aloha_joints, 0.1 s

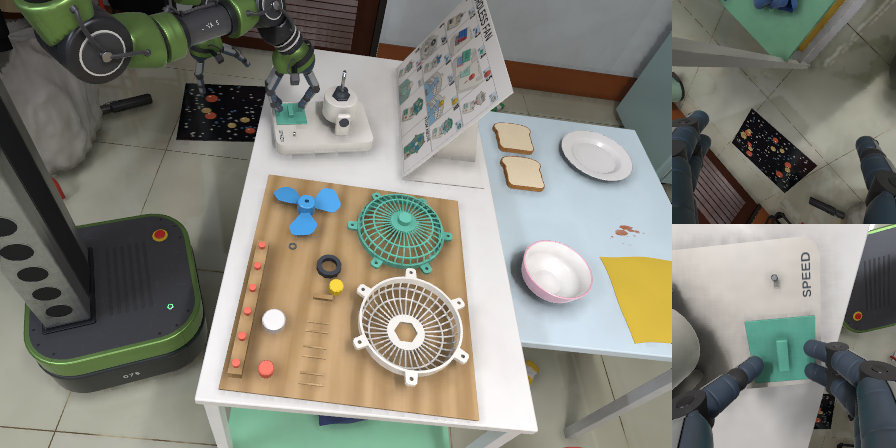R joints -29 8 78 -28 -57 -134, 523 -26 868, -2 -1 -100, -99 15 2, 36, tips 0 -27 145, 12 26 147, -12 26 147. L joints 14 1 62 0 -80 1, 420 308 719, 37 11 -92, -89 -25 -39, 126, tips 0 75 145, 12 -74 147, -12 -74 147. Torso joints 776. Base. Camera 258 -885 1578, 28 55 -79, 94 -32 11
[0.247, 0.009, 1.086, 0.006, -1.396, 0.025, 1.00, 0.000, 0.075, 0.145, 0.012, -0.074, 0.147, -0.012, -0.074, 0.147, -0.505, 0.139, 1.370, -0.485, -0.998, -2.334, 0.28, 0.000, -0.027, 0.145, 0.012, 0.026, 0.147, -0.012, 0.026, 0.147, 0.776, 0.000, 0.000, 0.000]

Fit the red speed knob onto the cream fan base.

[0.246, 0.009, 1.087, 0.005, -1.396, 0.026, 1.00, 0.000, 0.075, 0.145, 0.012, -0.074, 0.147, -0.012, -0.074, 0.147, -0.467, 0.085, 1.514, -0.472, -1.090, -2.358, 0.28, 0.000, -0.027, 0.145, 0.012, 0.026, 0.147, -0.012, 0.026, 0.147, 0.776, 0.000, 0.000, 0.000]
